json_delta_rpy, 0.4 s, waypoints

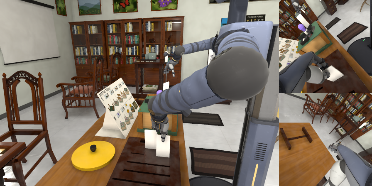R 420 -414 241, 4 3 -100, 63 -78 0, 96, tips 14 -27 114, 21 121 115, 4 122 115, -12 122 112, -28 115 94. L 306 257 92, -1 0 -100, -17 99 0, 0, tips 15 -40 124, 24 -54 125, 6 -55 125, -10 -40 61, -21 -40 56. Base. Camera 167 881 501, 35 -89 -30, -93 -36 -2

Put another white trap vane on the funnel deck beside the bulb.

{"right": {"position": {"x": 0.1, "y": 0.0, "z": 0.0}, "thumb": {"thumb_x": 1.6, "thumb_y": -0.5, "thumb_z": -0.2}, "index": {"index_x": 0.1, "index_y": 0.0, "index_z": 0.0}, "middle": {"middle_x": -0.2, "middle_y": 0.1, "middle_z": 0.8}, "little": {"little_x": -0.6, "little_y": 2.5, "little_z": -2.6}}, "left": {"position": {"x": -0.7, "y": -1.6, "z": 32.2}, "rotation": {"roll": 0.0, "pitch": 0.0, "yaw": -0.2}, "thumb": {"thumb_x": 1.0, "thumb_y": -11.0, "thumb_z": -4.0}, "index": {"index_x": -1.2, "index_y": 6.9, "index_z": -2.1}, "middle": {"middle_x": -0.4, "middle_y": 5.1, "middle_z": -2.2}, "ring": {"ring_x": 0.0, "ring_y": 0.1, "ring_z": -3.4}, "little": {"little_x": -0.3, "little_y": -0.5, "little_z": -2.9}}}
